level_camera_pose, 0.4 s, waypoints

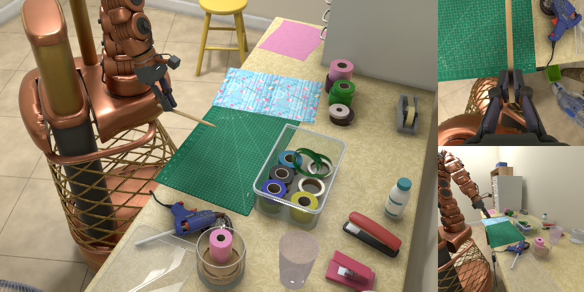R -134 805 1005, 38 90 -22, -49 0 -87, 8. Camera 1770, 0 69 72, 100 0 0
R466701501538590478451500413008

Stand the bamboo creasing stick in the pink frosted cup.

R467684501538590478448501414000
